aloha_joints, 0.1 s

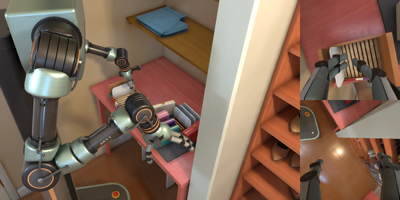R joints -23 18 142 12 -93 17, 356 -260 401, 41 0 -91, 91 -5 41, 126, tips 0 -75 146, 12 74 147, -12 74 147. L joints -23 27 87 13 -53 100, 302 454 128, 20 20 -96, 9 -98 -18, 9, tips 0 13 146, 12 -13 146, -12 -13 146. Torso joints 923. Base. Camera 187 -862 1185, 13 74 -66, 99 -17 0
[-0.397, 0.465, 1.516, 0.228, -0.931, 1.744, 0.07, 0.000, 0.013, 0.146, 0.012, -0.013, 0.146, -0.012, -0.013, 0.146, -0.400, 0.314, 2.472, 0.215, -1.627, 0.293, 1.00, 0.000, -0.075, 0.146, 0.012, 0.074, 0.147, -0.012, 0.074, 0.147, 0.923, 0.000, 0.000, 0.000]

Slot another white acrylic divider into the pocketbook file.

[-0.390, 0.456, 1.519, 0.215, -0.944, 1.745, 0.07, 0.000, 0.013, 0.146, 0.012, -0.012, 0.146, -0.012, -0.012, 0.146, -0.391, 0.345, 2.457, 0.241, -1.618, 0.315, 1.00, 0.000, -0.075, 0.146, 0.012, 0.074, 0.147, -0.012, 0.074, 0.147, 0.923, 0.030, -0.027, 0.002]
